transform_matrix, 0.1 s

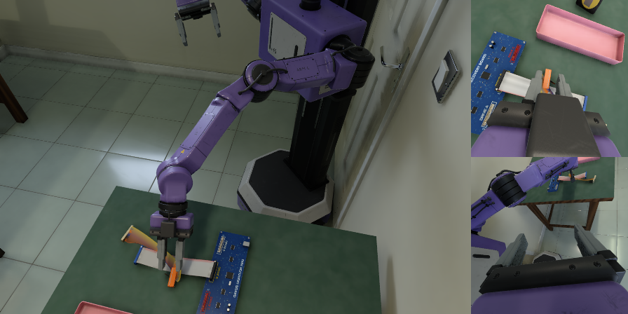R 403 -61 325, 16 78 -60, 92 -35 -21, 94. L 734 435 56, 39 59 -71, 84 -54 0, 31. Camera 752 795 805, -32 -59 -74, -88 48 0
right matrix: 0.369 0.915 0.161 0.403 0.518 -0.346 0.782 -0.061 0.771 -0.205 -0.602 0.325; gripper: 0.094
left matrix: 0.382 0.840 0.385 0.734 0.597 -0.542 0.591 0.435 0.706 0.004 -0.709 0.056; gripper: 0.031

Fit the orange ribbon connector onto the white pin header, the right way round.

right matrix: 0.369 0.916 0.160 0.403 0.519 -0.346 0.782 -0.060 0.771 -0.205 -0.602 0.325
left matrix: 0.382 0.840 0.385 0.735 0.597 -0.542 0.591 0.436 0.706 0.004 -0.708 0.051
